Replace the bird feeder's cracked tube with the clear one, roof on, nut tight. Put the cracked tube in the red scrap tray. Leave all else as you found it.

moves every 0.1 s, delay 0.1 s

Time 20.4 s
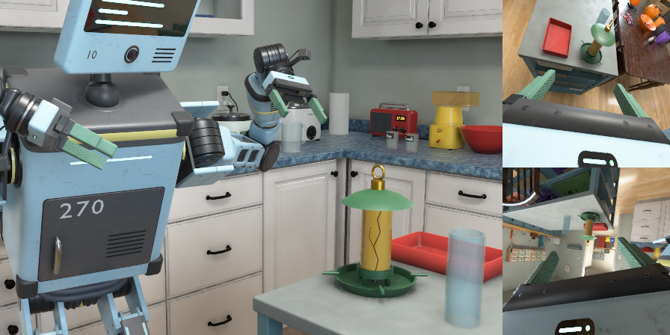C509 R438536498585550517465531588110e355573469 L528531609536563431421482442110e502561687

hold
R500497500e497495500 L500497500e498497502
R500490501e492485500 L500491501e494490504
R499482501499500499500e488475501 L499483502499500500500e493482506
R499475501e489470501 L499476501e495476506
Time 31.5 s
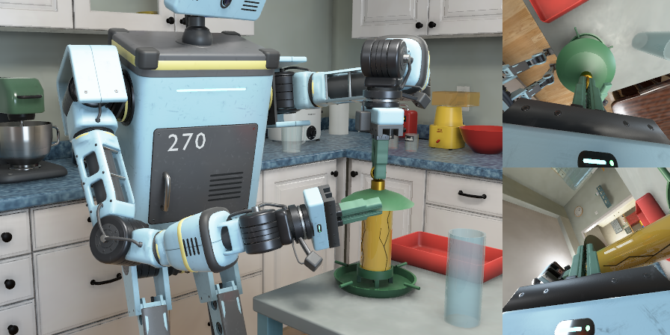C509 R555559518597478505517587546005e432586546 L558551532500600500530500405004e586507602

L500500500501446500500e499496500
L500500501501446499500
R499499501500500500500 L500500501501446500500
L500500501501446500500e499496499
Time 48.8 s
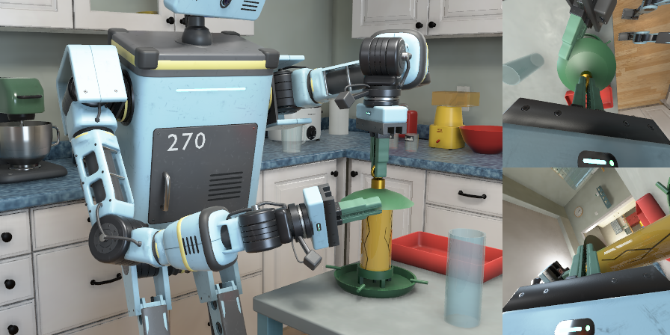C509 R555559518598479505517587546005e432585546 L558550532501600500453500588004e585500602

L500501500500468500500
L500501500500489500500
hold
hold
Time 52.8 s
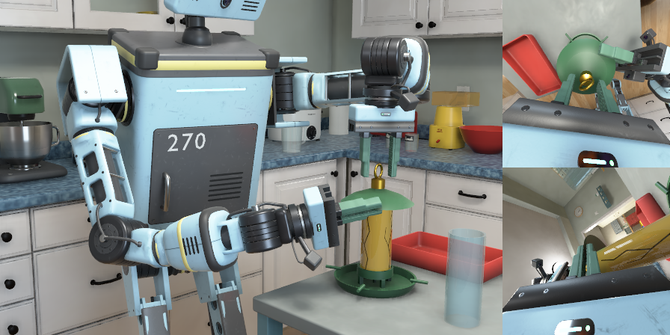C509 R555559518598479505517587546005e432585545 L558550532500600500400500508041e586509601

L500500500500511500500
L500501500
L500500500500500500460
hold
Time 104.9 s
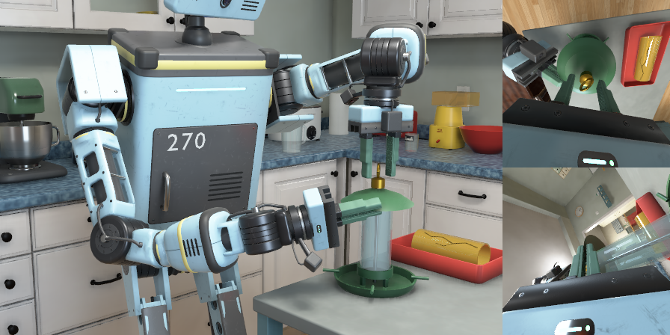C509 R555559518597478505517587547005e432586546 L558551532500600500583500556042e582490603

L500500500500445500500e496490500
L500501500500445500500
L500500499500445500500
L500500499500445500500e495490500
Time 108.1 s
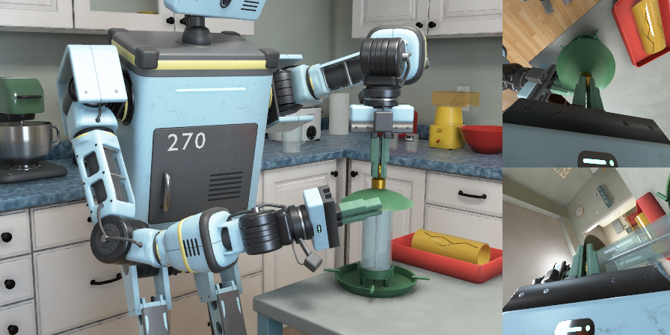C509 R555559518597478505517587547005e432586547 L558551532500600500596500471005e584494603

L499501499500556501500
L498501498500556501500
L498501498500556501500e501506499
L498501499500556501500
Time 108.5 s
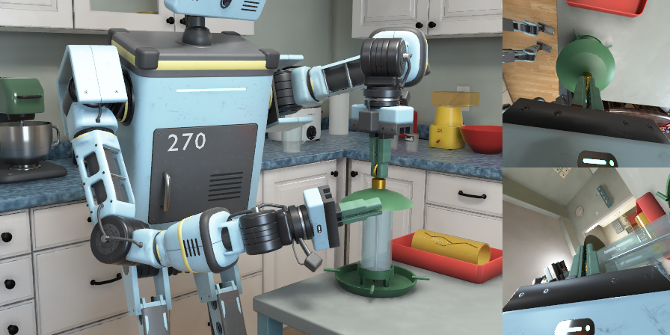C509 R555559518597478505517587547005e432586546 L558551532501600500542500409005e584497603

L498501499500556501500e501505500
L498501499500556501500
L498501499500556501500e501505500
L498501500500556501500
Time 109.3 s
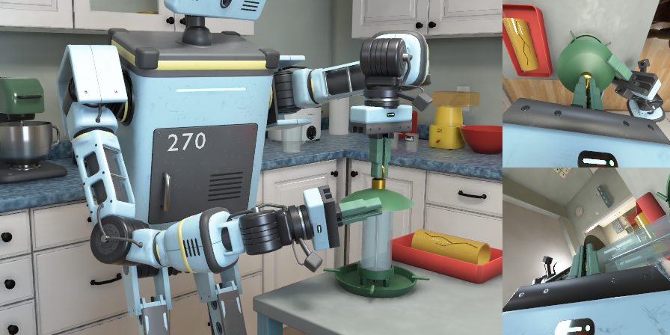C509 R555559518597478505517587547005e432586546 L558551532501600500406501467005e585502602

L499501500500552501500
L499501500500532501500
hold
hold
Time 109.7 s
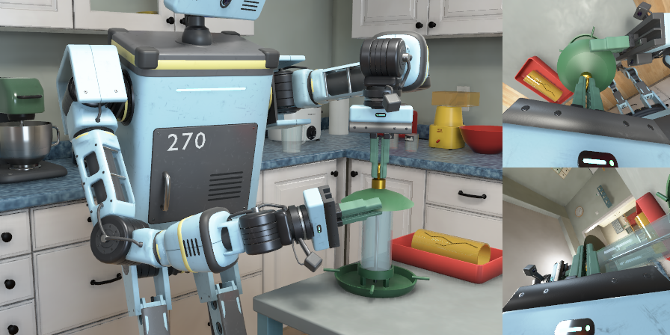C509 R555559518597478505517587547005e432586547 L558551532501600500404501527005e585503602

hold
L499501500500500500537
hold
L500501500
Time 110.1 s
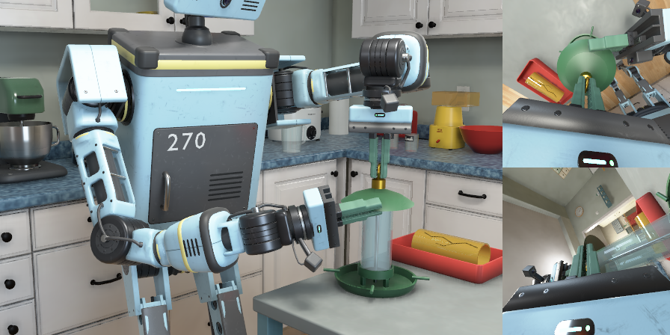C509 R555559518597478505517586547005e432586547 L558551532501600500404501527022e585503602

L501500500500500501500
hold
L500500500
L500500500500487500500
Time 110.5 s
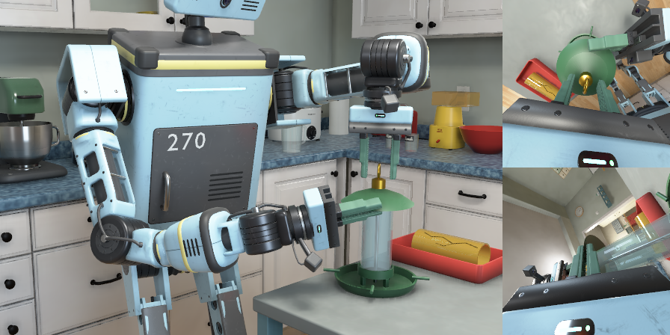C509 R555559518597478505517587547005e432586547 L558551532500600500404500527042e586503602

L500500500501465500500e499495500
L500500500501450500500
L500500499500446499500
L500501500500445499500e499495500
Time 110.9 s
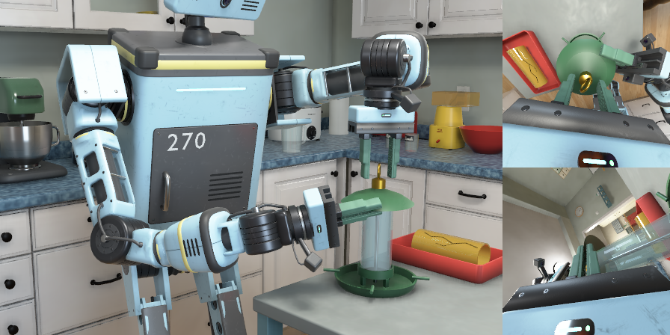C509 R555559518597478505517587547005e432586547 L558551532500600500407500462042e585502602

L500500500500445500500
L500499500500445500500
L500500500501445500500e499494501
L500500499501445500500
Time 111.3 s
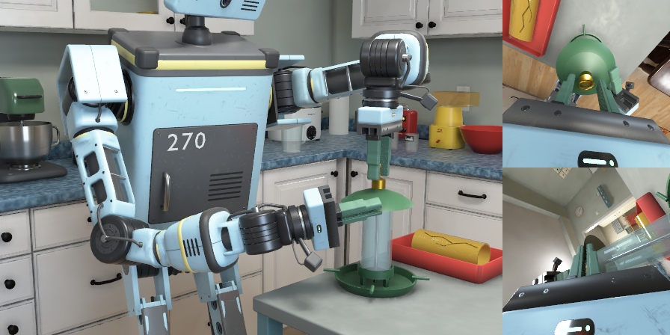C509 R555559518597478505517587547005e432586547 L558551532500600500466500406042e585499603

L500500499500445500500
L500500500500444500500e499493501
L501500500501445500500
L500500500501445500500
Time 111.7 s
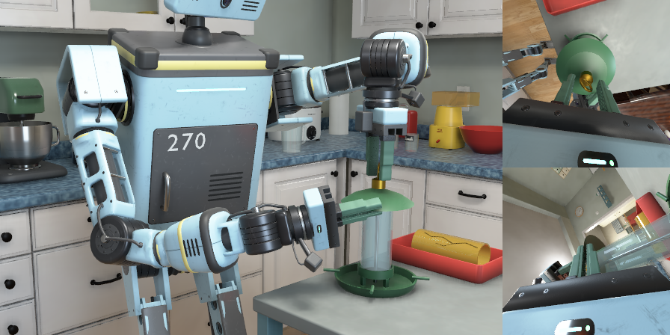C509 R555559518597478505517587547005e432586546 L558551532500600500547500412042e584497603

L500500500500445500500e498493501
L500500500500445499500
L500500500500445500500
L500501499500444500500e498493500
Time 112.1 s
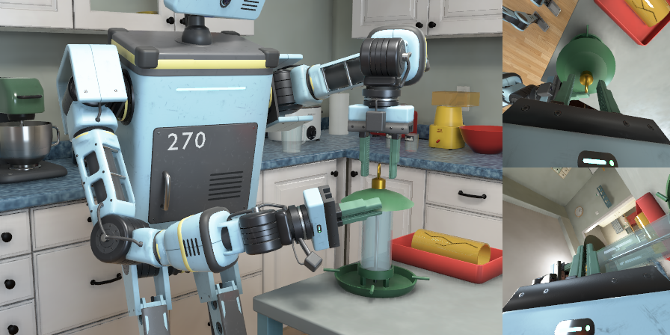C509 R555559518597478505517587547005e432586547 L558551532500600500597500475042e584495603

L501500500500444500500
L500499500500445500500
L500499500500445500500e497492500
L500500499500445500500
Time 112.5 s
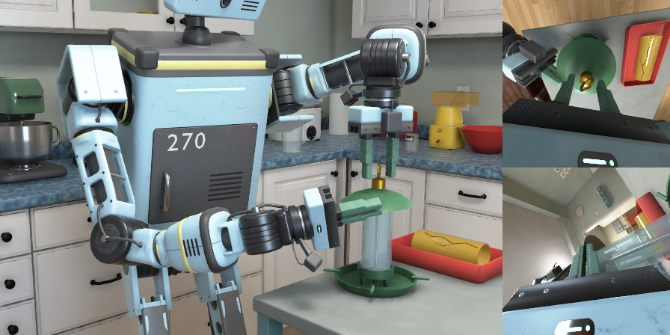C509 R555559518597478505517587547005e432586546 L558551532500600500583500556042e583491603

L500500499500445500500e496491500
L500501500500445500500
L500500500500445500500e496491500
L500500500500445500500
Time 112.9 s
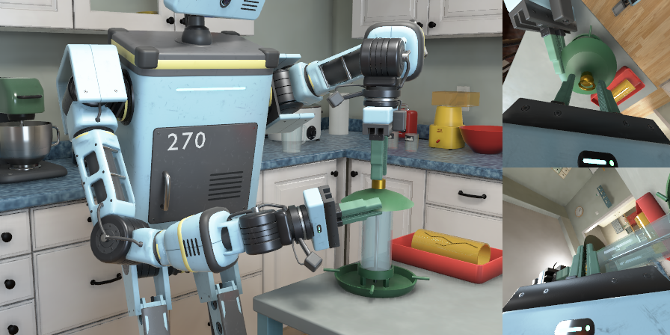C509 R555559518597478505517587547005e432586547 L558551532500600500514500599042e581487603

L500499500500445500500e496491500
L500500500500445500500
L500500500500445500500e495490500
L500500499500457500500
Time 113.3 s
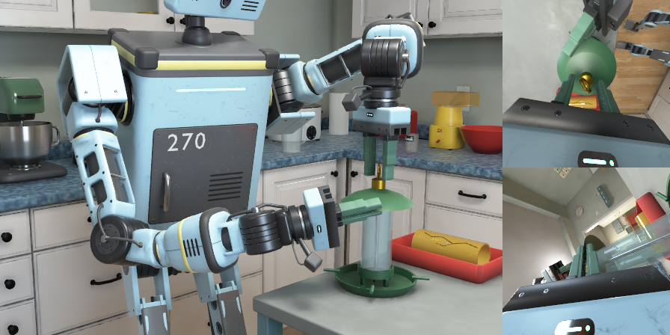C509 R555559518597478505517587547005e432586546 L558551532500600500436500577042e579483604

L500500500500479500500
hold
hold
L500501499500501500460
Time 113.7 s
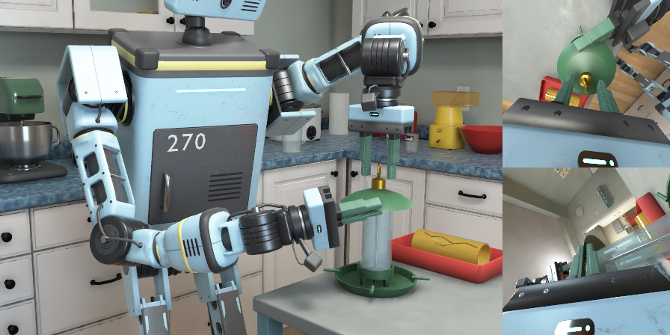C509 R555559518597478505517587547005e432586546 L558551532500600500423500563042e579482604

hold
L500500500500500500500
hold
hold
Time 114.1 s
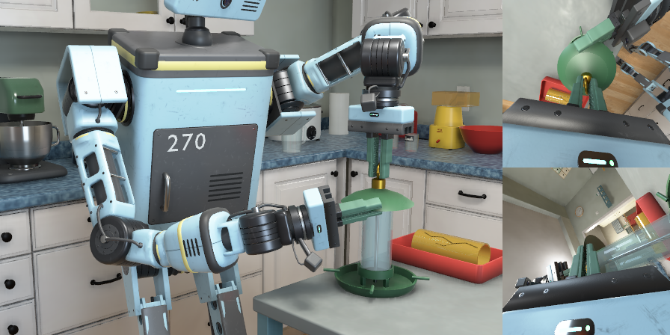C509 R555559518597478505517587547005e432586546 L558551532500600500423500564005e579483604

hold
L500500500500513500500
L500501500500535500500e503506500
L500501500500550500500
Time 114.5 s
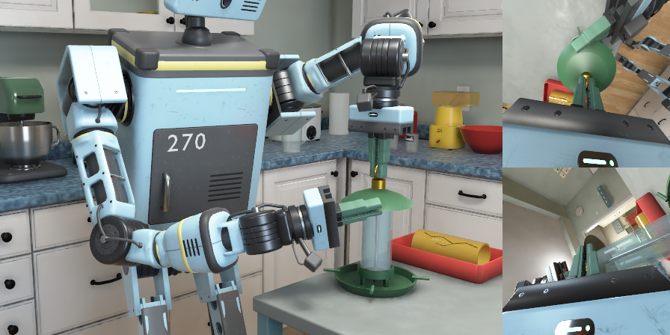C509 R555559518597478505517587547005e432586546 L558551532500600500441500580005e579484604

L501501500500554500500e504508500
L501501499500555500500
L501501499500555500500
L501501499500555501500e504509499
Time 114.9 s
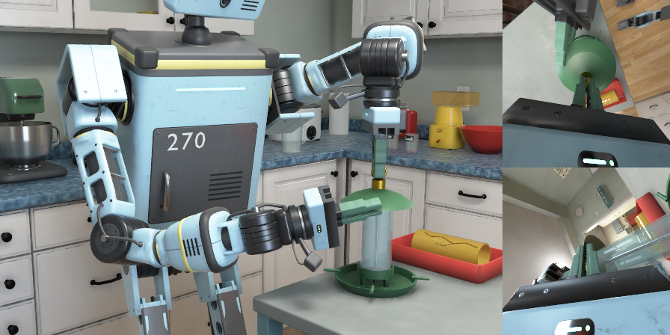C509 R555559518597478505517587547005e432586547 L558551532500600500519500598005e581488604

L501501499500555501500
L500501499500555500500
L500501498500555501500e502507499
L500501498500556501500
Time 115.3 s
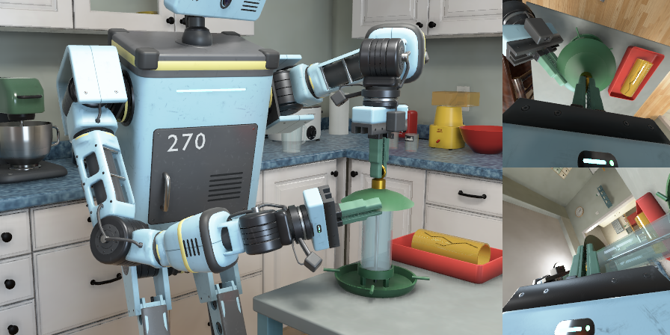C509 R555559518597478505517587547005e432586546 L558551532500600500586500552005e583491603

L500501498500556500500
L500502499500555501500e502507499
L500502499500555501500
L499502499500555501500
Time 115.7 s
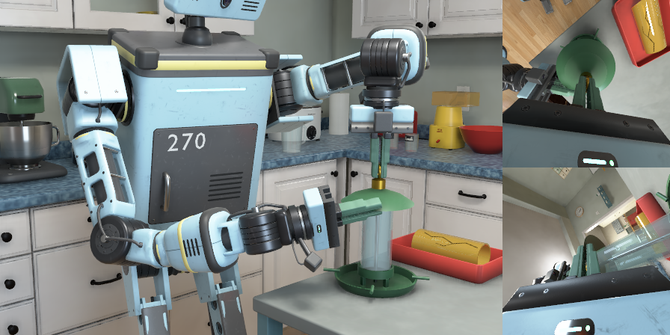C509 R555559518597478505517587547005e432586546 L558551532500600500596500471005e584494603

L499502498500556501500e501506499
L499502498500556501500
L498502498500555501500
L498502499500555501500e501506499
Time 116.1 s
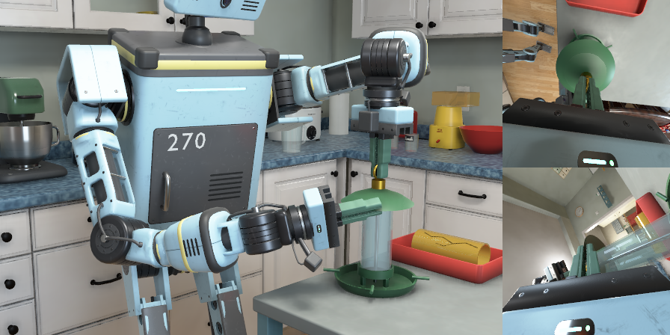C509 R555559518597478505517587547005e432586546 L558551532501600500542500409005e585497603

L498502499500556501500
L498502499500556501500
L498502499500555501500e501505499
L498502499500555501500
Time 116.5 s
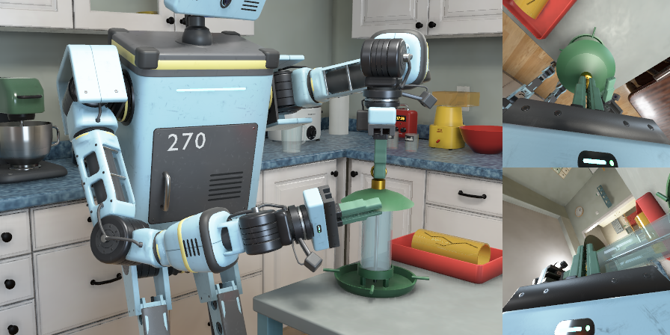C509 R555559518597478505517587547005e432586546 L558551532501600500461500408005e585499603

L498502500500556501500e501505500
L498502500500556501500
L498502500500555501500e501504500
L499502500500555501500
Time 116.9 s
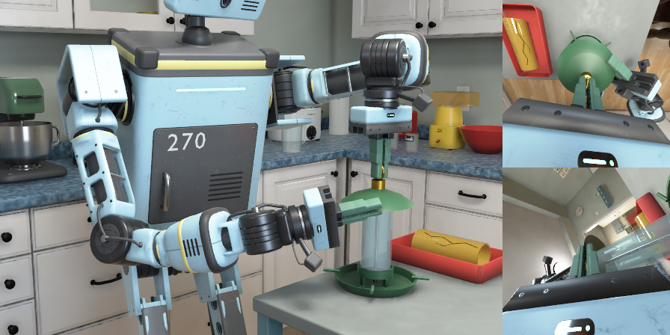C509 R555559518597478505517587547005e432586546 L558551532501600500406500467005e585501602

L499502501500556501500
L499502501500543501500e500503500
L500502501500521501500
hold
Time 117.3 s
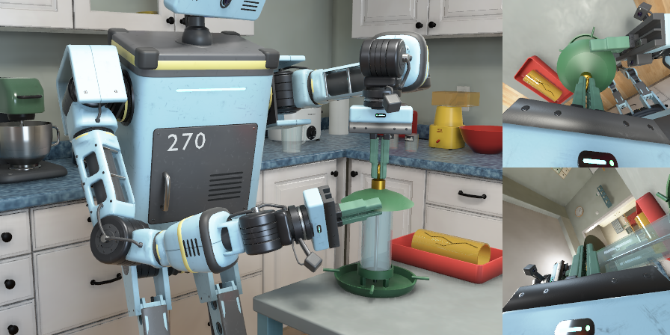C509 R555559518597478505517587547005e432586547 L558551532500600500404501527005e585502602

hold
L500502500500499500537
hold
hold
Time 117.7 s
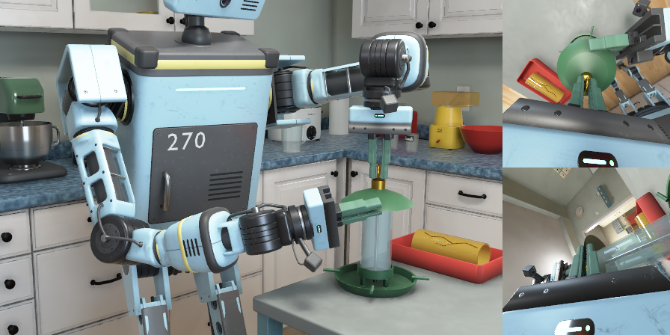C509 R555559518597478505517586547005e432586547 L558551532501600500404501527024e585503602

L500500500500500501500
hold
L500500500
L500500500500496500500
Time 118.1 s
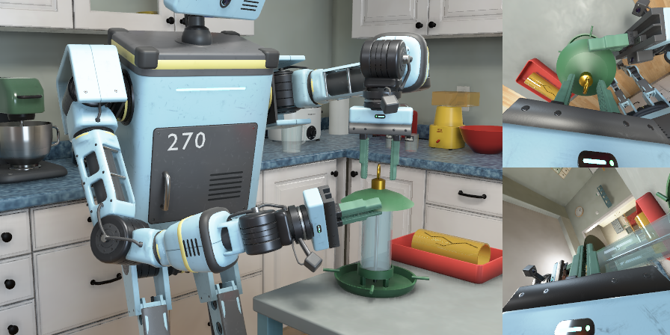C509 R555559518597478505517587547005e432586547 L558551532500600500404500527042e585503602

L500500500500477500500
L500500500500456500500
L500500500501446500500e499495500
L500500499501445500500
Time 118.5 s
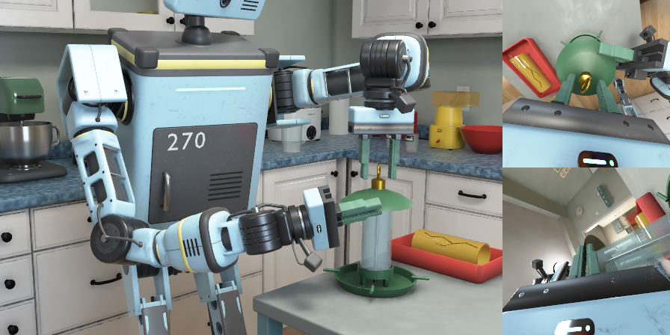C509 R555559518597478505517587547005e432586547 L558551532500600500404500472042e585502602

L500500499500445499500
L500501500501445500500e500494502
L501500500501445500500
L500499500500445499500
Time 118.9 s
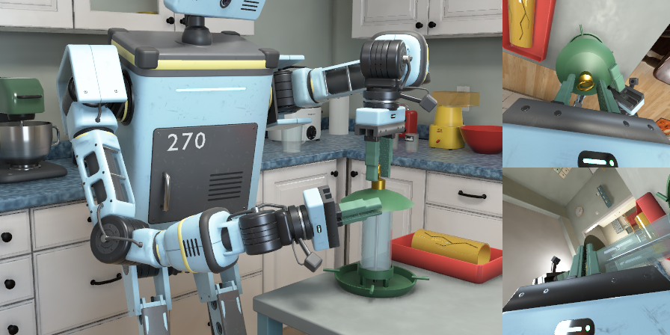C509 R555559518597478505517586547005e432586546 L558551532500600500456500410042e585500602

L500500500500444500500e499494501
L500500500500444500500
L500500500501445500500
L500501499501445500500e498494500
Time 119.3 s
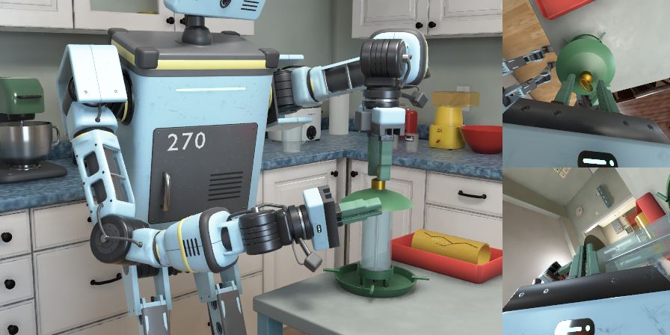C509 R555559518597478505517587547005e432586547 L558551532500600500538500407042e585498603

L500500499500445500500
L500499500500445500500
L501500501501445500500e498493500
L501500500501445500500
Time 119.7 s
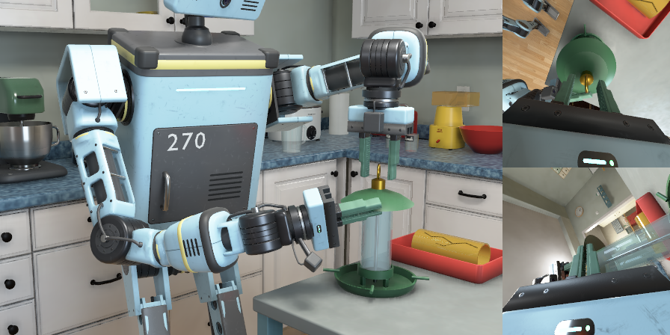C509 R555559518597478505517587547005e432586547 L558551532500600500594500466042e584495603

L500500499500445500500
L500501500500445499500e498493501
L500500500500445499500
L500499499500445500500e497492500
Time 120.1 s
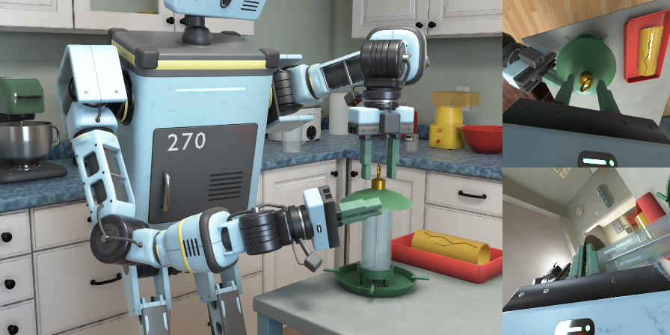C509 R555559518597478505517587547005e432586546 L558551532501600500588500547042e583492603

L500500500500444501500
L500500500500445500500e497491501
L500500500500445500500
L500500499500445500500
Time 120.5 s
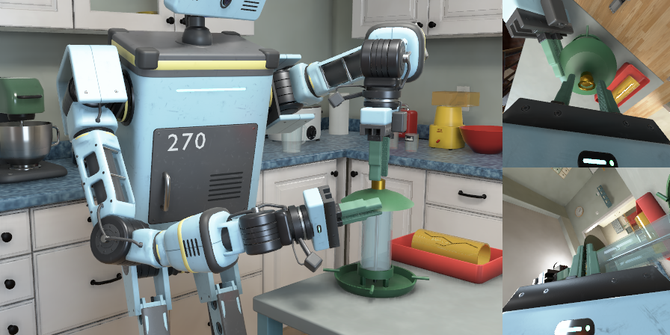C509 R555559518597478505517587547005e432586546 L558551532500600500524500597042e582488603

L500500500500445500500e495490499
L500500500500445500500
L500499500500445500500
L501500500500448500500e495491500
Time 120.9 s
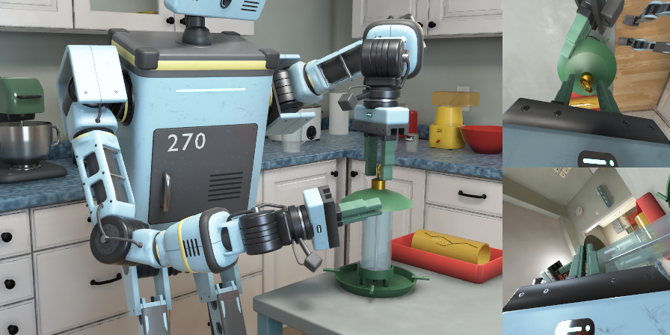C509 R555559518597478505517587547005e432586546 L558551532500600500444500583042e580485604

L501500499500468500500
L500500499500489500500
hold
L500500500500500500460
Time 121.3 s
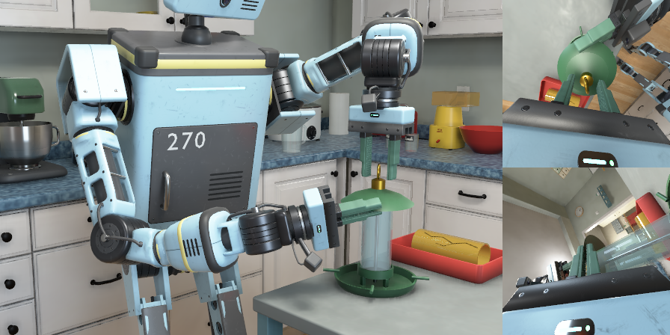C509 R555559518597478505517587547005e432586547 L558551532500600500423500563042e579483603

hold
hold
hold
hold
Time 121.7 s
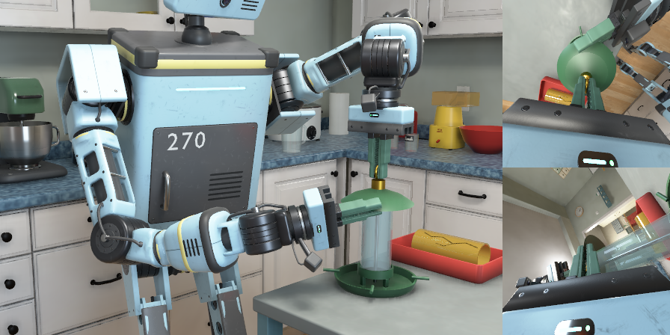C509 R555559518597478505517587547005e432586547 L558551532500600500423500563005e579483604

hold
L501500500500504500500
L501501500500524500500
L501501500500544500500e504507500
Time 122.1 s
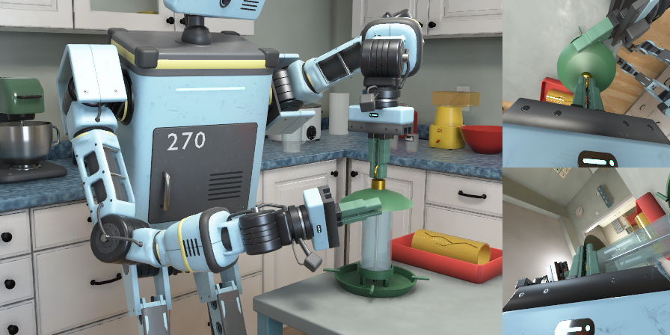C509 R555559518597478505517587547005e432586547 L558551532500600500433500575005e579484604

L501501500500553500500
L501501499500555500500
L501501499500556500500e504509499
L501501499500556500500
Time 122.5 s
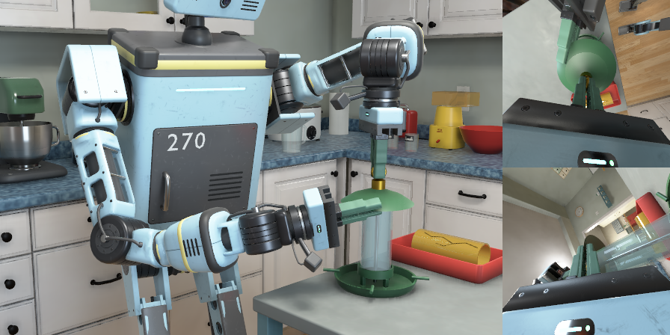C509 R555559518597478505517587547005e432586546 L558551532500600500509500600004e581488603

L501501499500556500500e503508500
L501501499500555500500
L501501498500555500500
L500501499500556501500e503507500
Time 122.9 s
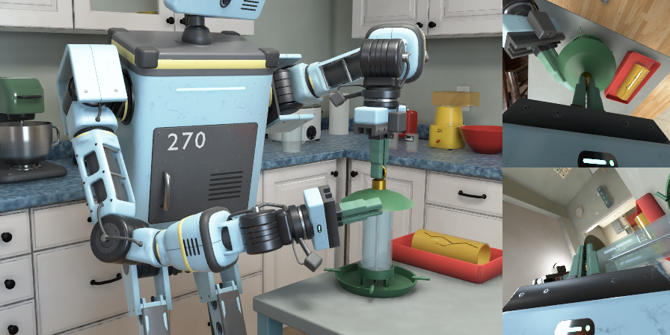C509 R555559518597478505517587547005e432586547 L558551532500600500580499560004e583492603

L500502499500556501500
L499502498500556501500
L499502498500556501500e502507499
L499502498500556501500
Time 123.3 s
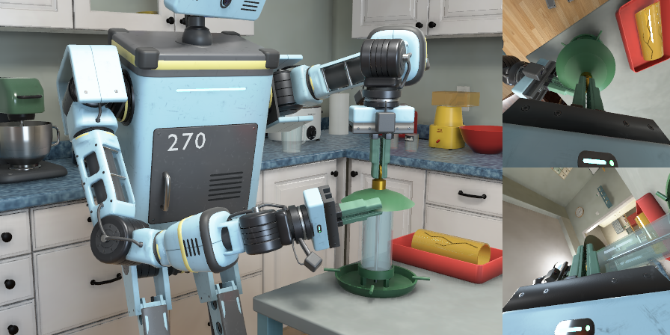C509 R555559518597478505517586547005e432586546 L558551532500600500598500481004e584494603

L499502499500555501500
L499502499500555501500e501506500
L498502499500556501500
L498502499500556501500
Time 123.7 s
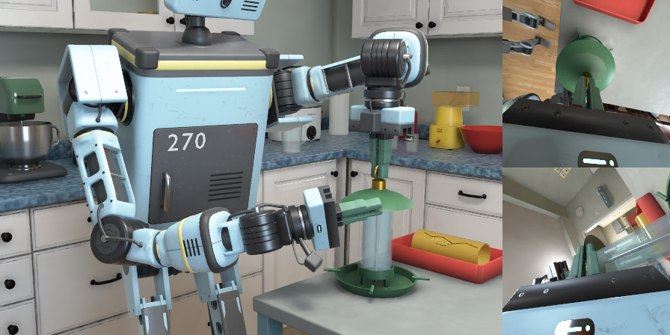C509 R555559518597478505517587547005e432586547 L559551532501600500552500415004e584497603

L498502499500556501500e501505499
L498502499500556501500
L497502499500556501500
L498502499500556501500e501505499
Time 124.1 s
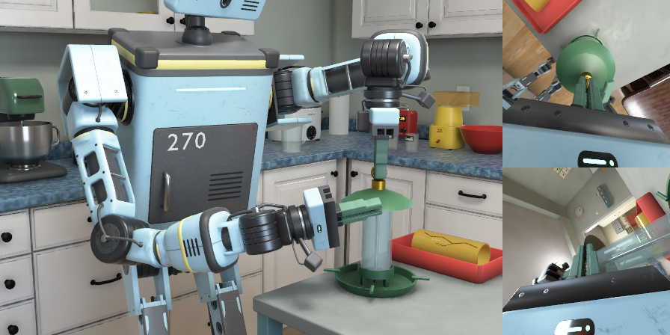C509 R555559518597478505517587547005e432586547 L559551532501600500471500404004e585500603

L498502500500556501500
L498502500500556501500
L498502500500556501500e501505500
L498502501500556501500
